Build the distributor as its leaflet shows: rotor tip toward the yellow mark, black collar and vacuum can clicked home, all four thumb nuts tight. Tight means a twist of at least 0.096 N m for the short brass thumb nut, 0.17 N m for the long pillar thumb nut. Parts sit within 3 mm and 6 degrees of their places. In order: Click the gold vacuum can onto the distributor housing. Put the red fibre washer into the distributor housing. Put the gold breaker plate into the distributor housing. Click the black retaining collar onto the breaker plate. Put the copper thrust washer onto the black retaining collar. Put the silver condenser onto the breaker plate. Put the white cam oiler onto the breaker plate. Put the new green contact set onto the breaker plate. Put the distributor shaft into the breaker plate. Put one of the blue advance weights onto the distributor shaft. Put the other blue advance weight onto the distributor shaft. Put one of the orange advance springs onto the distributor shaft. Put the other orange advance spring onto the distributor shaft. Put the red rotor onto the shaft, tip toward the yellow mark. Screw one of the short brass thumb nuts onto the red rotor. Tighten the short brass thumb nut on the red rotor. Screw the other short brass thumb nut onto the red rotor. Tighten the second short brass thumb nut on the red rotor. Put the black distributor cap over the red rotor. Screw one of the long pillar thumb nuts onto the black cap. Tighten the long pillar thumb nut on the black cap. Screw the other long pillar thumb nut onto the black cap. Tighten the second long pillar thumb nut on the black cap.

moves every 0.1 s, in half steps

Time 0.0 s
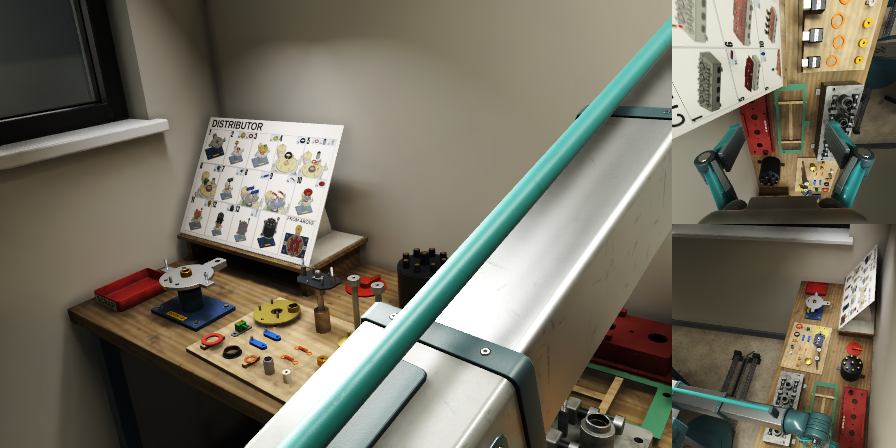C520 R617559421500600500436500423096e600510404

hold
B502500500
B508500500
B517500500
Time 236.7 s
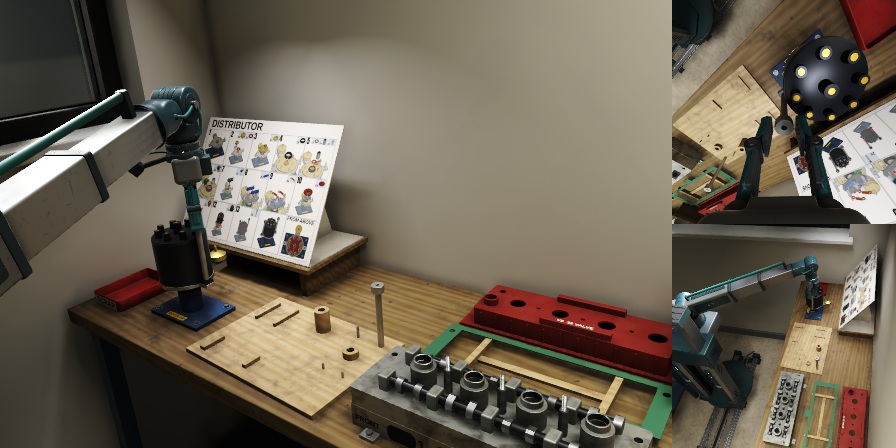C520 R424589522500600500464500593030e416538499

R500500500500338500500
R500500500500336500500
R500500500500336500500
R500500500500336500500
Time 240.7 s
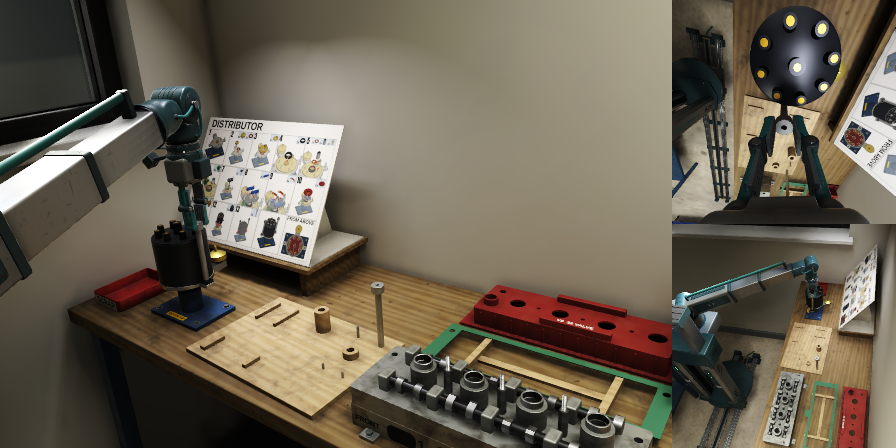C520 R424589522500600500553500585022e416538500

R500506500500664500500
R500506500500664500500
R500506500500656500500
R500506500500616500500
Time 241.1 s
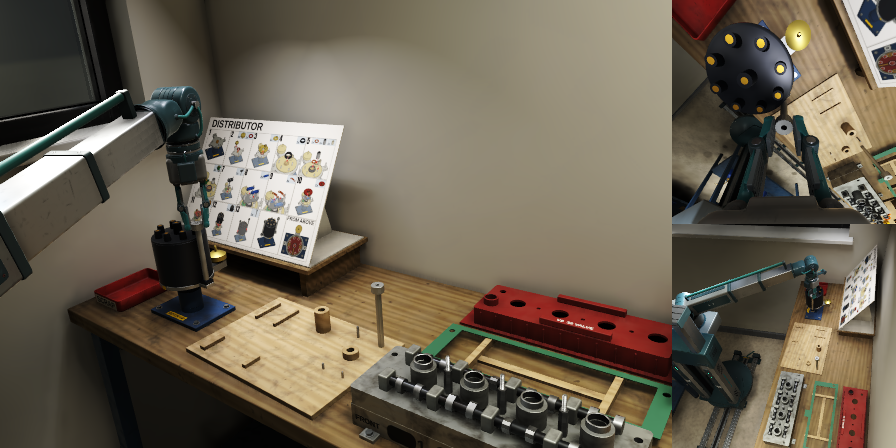C520 R424589522500600500599500516022e416538499

R500506500500570500500
hold
hold
hold
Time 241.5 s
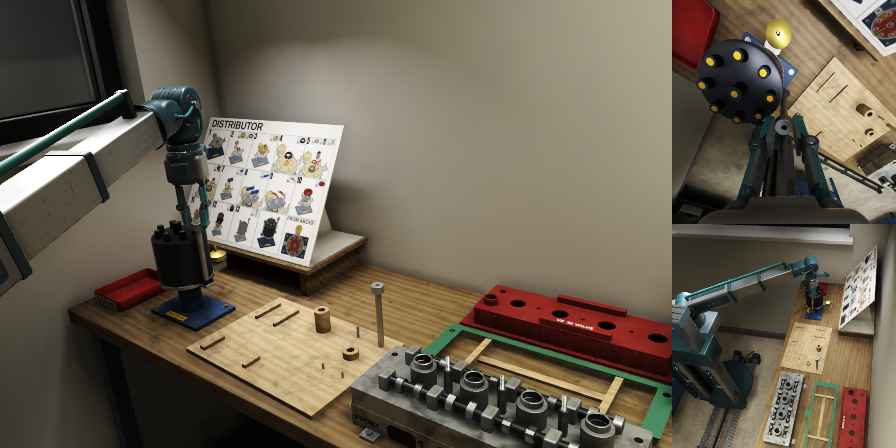C520 R424589522500600500600500495022e416538499

hold
R500502500500452500510
R500502500500402500508
R500500500500362500500
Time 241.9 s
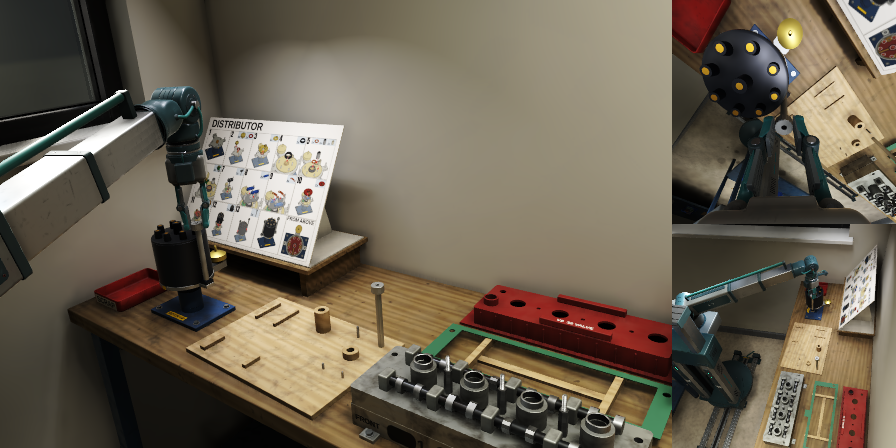C520 R424589522500600500598500522026e416538499

R500500500500344500500
R500498500500340500500
R500500500500338500500
R500500500500338500500
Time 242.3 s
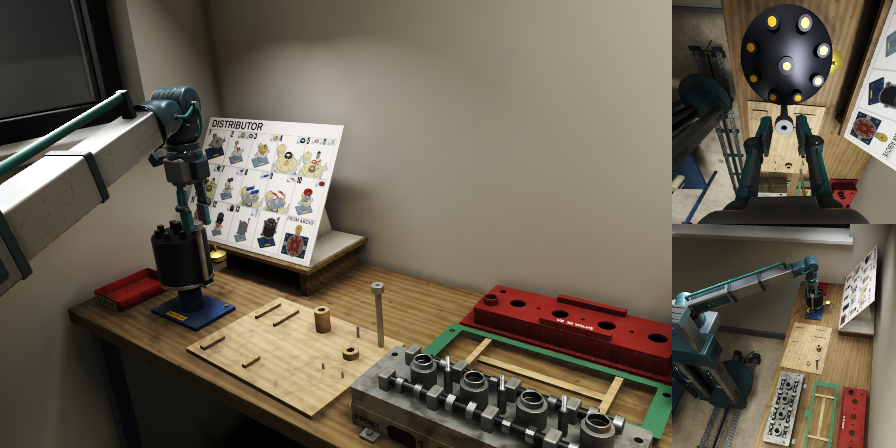C520 R424589522500600500548500588031e416538499

R500500500500336500500
R500500500500336500500
R500500500500336500500
R500500500500338500500
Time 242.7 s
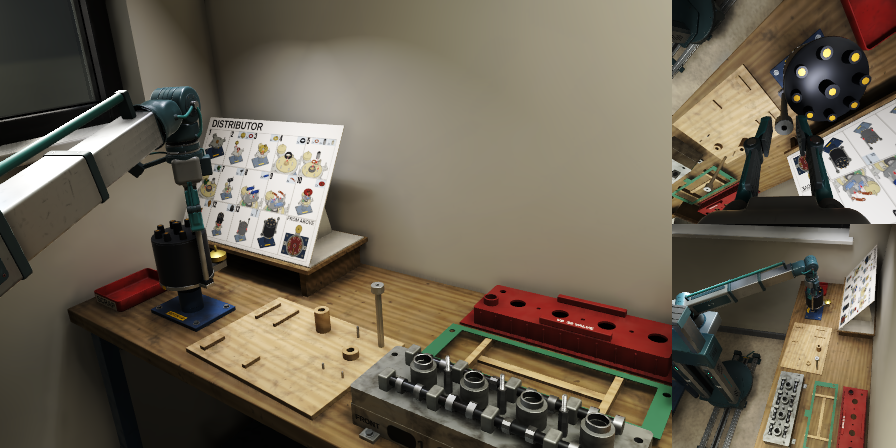C520 R424589522500600500463500593031e416538499

R500500500500338500500
R500500500500338500500
R500500500500338500500
R500500500500338500500
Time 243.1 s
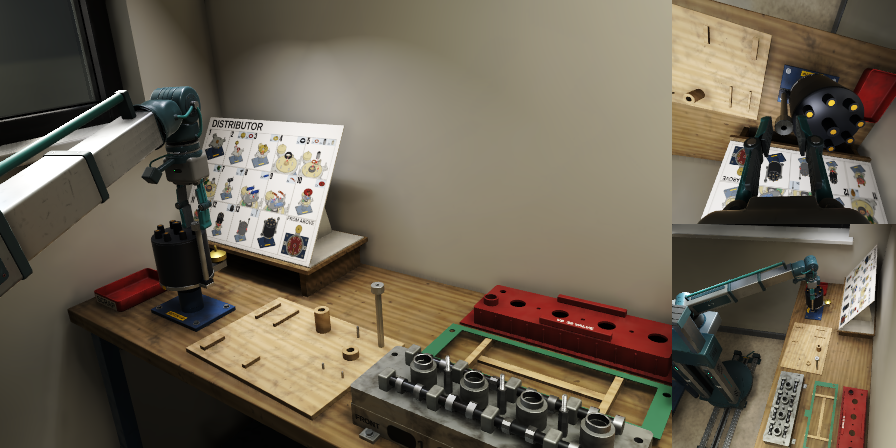C520 R424589522500600500405500532031e416538499

R500500500500336500500
R500500500500336500500
R500500500500336500500
R500500500500338500500
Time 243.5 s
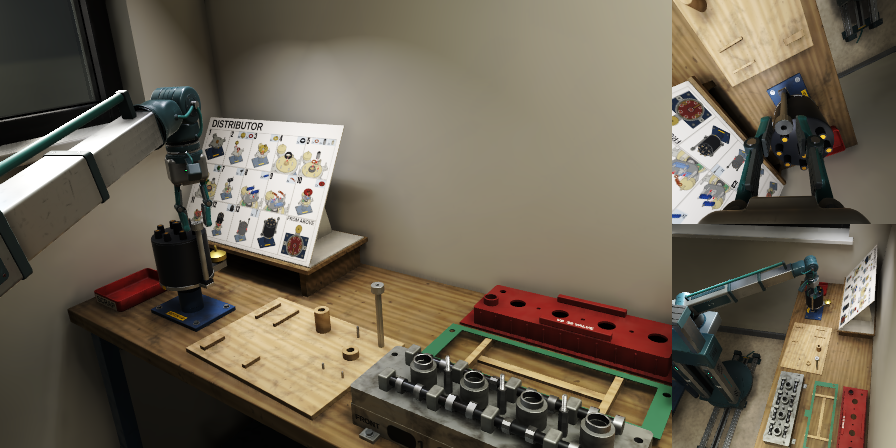C520 R424589522500600500414500448031e416538499

R500500500500338500500
R500500500500338500500
R500500500500338500500
R500500500500336500500
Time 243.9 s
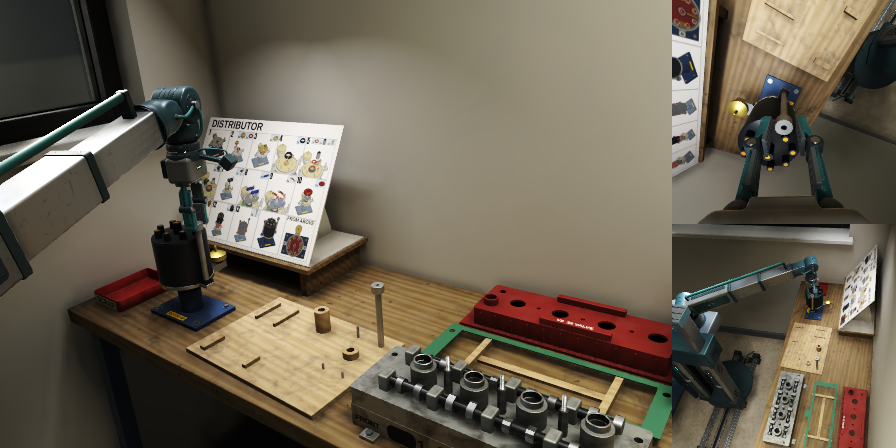C520 R424589522500600500484500401031e416538499

R500500500500336500500
R500500500500336500500
R500500500500344500485
R500500500500380500500
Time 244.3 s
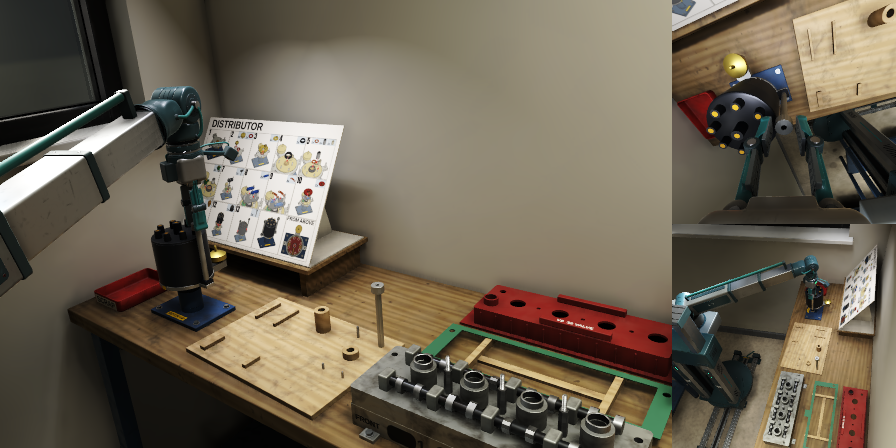C520 R424589522500600500564500423031e416538499

hold
R500502500500508500500
R500502500500578500500
R500504500500628500500
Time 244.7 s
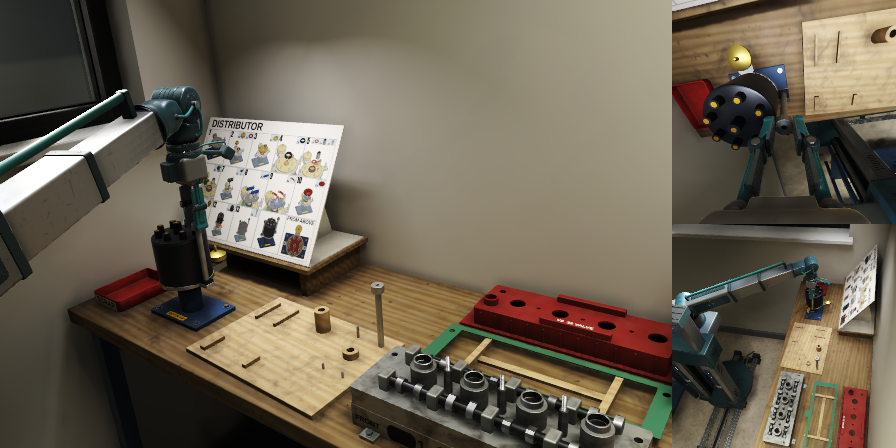C520 R424589522500600500562500421023e416538499

R500504500500652500500
R500506500500660500490
R500506500500664500500
R500506500500664500500
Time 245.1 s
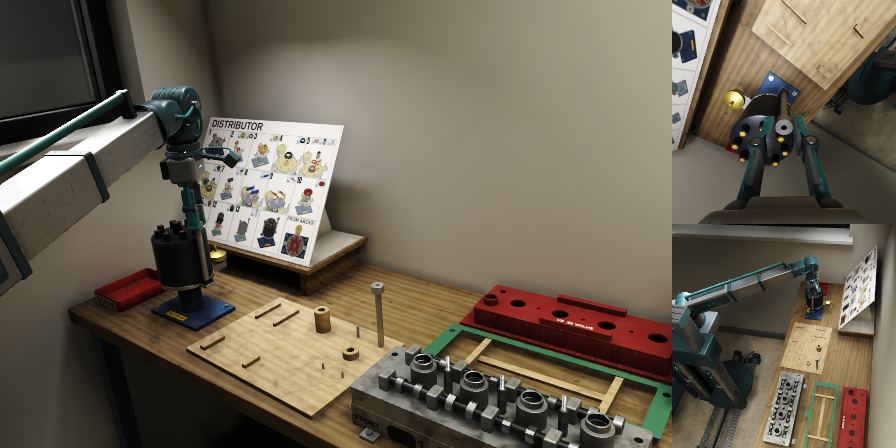C520 R424589522500600500482500402023e416538499

R500506500500666500500
R500506500500666500500
R500506500499666498500
R500506500499666498500
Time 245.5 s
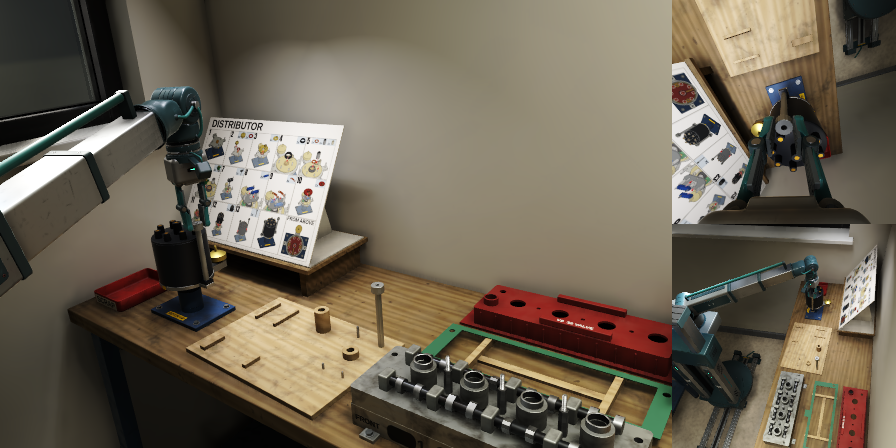C520 R424589522500600500413500451023e416538499

R500506500500664500500
R500506500500664500500
R500506500500664500500
R500506500500666500500
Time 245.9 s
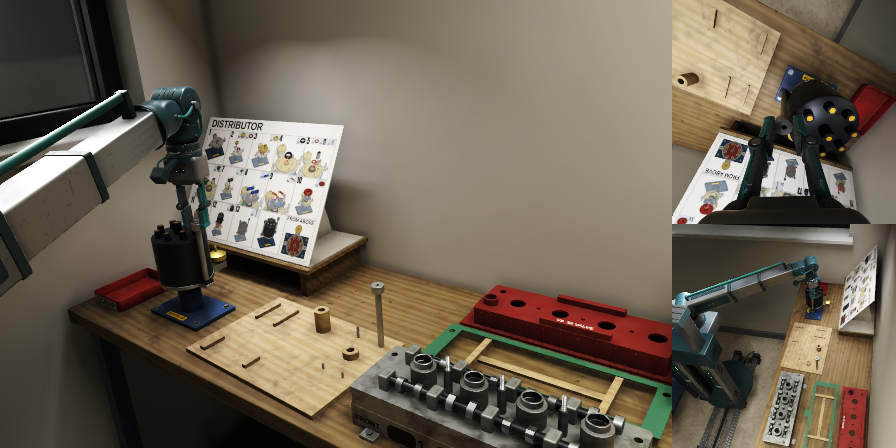C520 R424589522500600500407500536023e416538499

R500506500500666500500
R500506500500666500500
R500506500500666500500
R500506500500666500500
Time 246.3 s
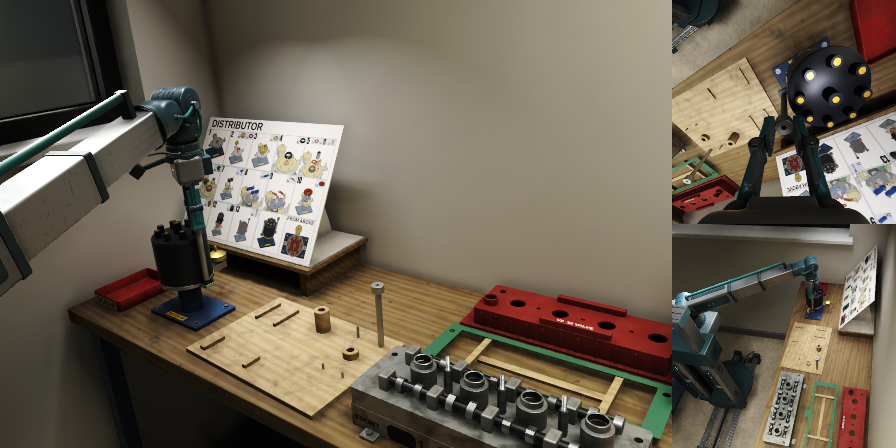C520 R424589522500600500469500595023e416538499

R500506500500664500500
R500506500500664500500
R500506500500664500500
R500506500500666500500
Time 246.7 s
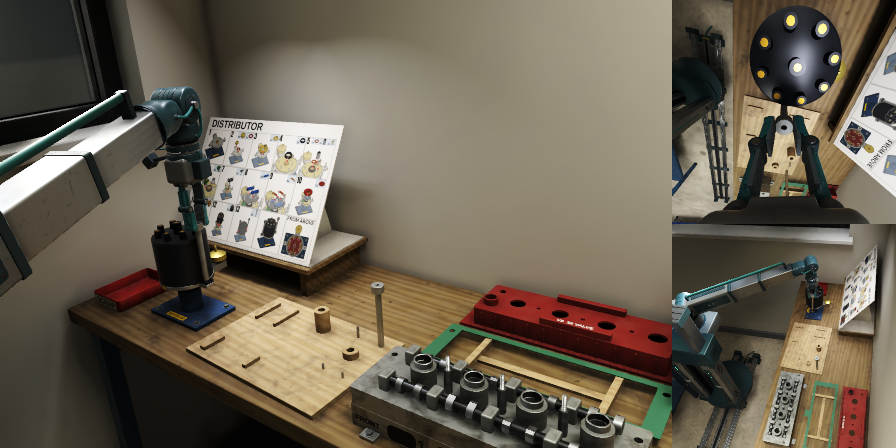C520 R424589522500600500553500585023e416538499

R500506500500666500500
R500506500500666500500
R500506500500658500500
R500506500500616500500
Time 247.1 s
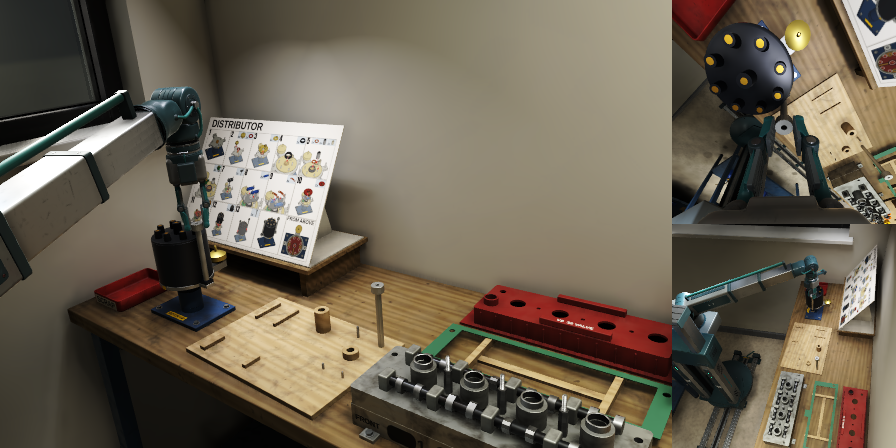C520 R424589522500600500599500515023e416538499

R500506500500568500500
hold
hold
hold
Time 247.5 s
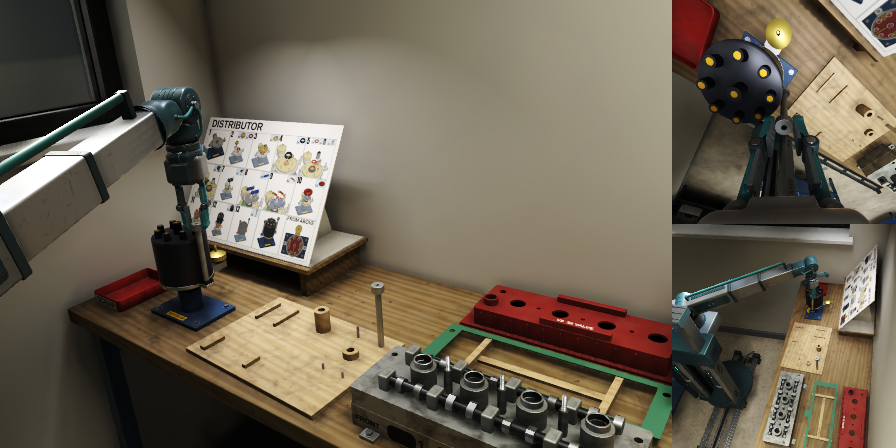C520 R424589522500600500600500495023e416538499

hold
R500504500500454500510
R500502500500406500507
R500500500500368500500
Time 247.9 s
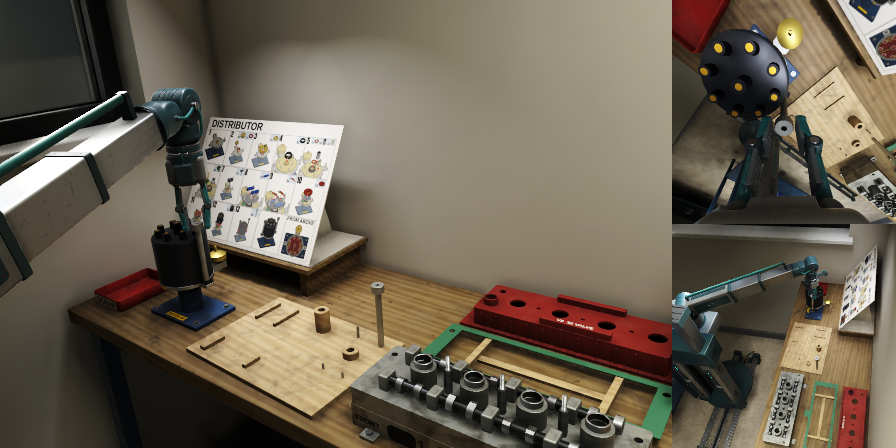C520 R424590522500600500598500521033e416538499

R500498500500352500500
R500498500500346500500
R500500500500344500500
R500500500500342500500
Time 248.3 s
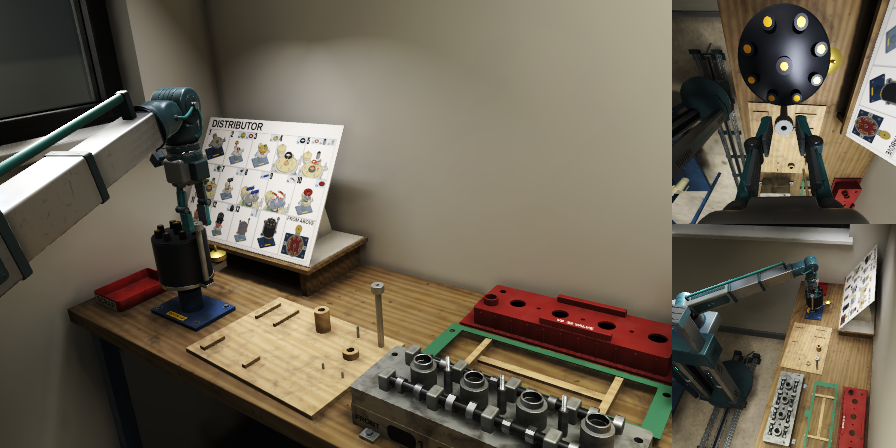C520 R424590522500600500551500586030e416538499

R500500500500342500500
R500500500500344500500
R500500500500344500500
R500500500500344500500
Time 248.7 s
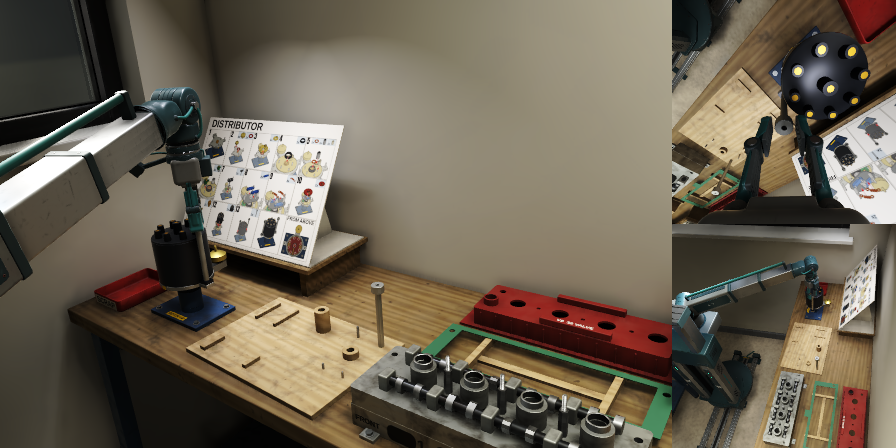C520 R424590522500600500470500596030e416538499

R500500500500342500500
R500500500500342500500
R500500500500342500500
R500500500500344500500
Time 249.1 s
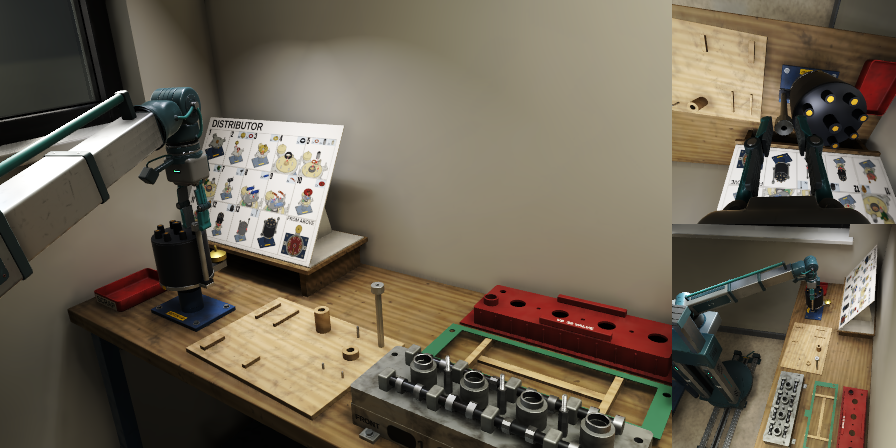C520 R424590522500600500409500541030e416538499

R500500500500344500500
R500500500500344500500
R500500500500342500500
R500500500500342500500
